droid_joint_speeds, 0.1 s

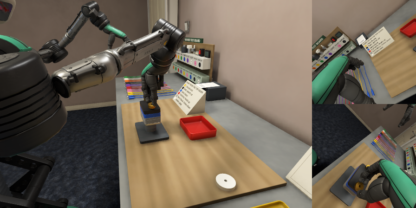R joints 107 26 -82 71 119 -79 -55, 565 -16 960, 1 -1 -100, -18 98 -1, 17, tips 12 27 126, 24 58 126, 7 60 127, -10 40 66, -21 39 60. L joints 97 78 -50 116 82 -91 35, 489 325 1068, 0 0 -100, -100 0 0, 96, tips 15 12 123, 21 -106 124, 4 -106 125, -12 -107 122, -28 -104 102. Torso joints 167. Camera 472 -537 1165, 19 90 -39, 98 -22 -3

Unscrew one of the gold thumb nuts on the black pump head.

[0.45, 0.48, -0.57, 1.03, -0.86, 1.02, 2.49, 0.92, 0.000, 0.000, 0.000, 0.000, 0.000, 0.000, 0.000, 0.000, 0.000, 0.000, 0.000, 0.000, 0.000, 0.000, 0.000, 0.01, 0.00, 0.00, 0.01, 0.00, -0.01, 0.01, 0.00, 0.000, 0.000, 0.000, 0.000, 0.000, 0.000, 0.000, 0.000, 0.000, 0.000, 0.000, 0.000, 0.000, 0.000, 0.000, 0.000]
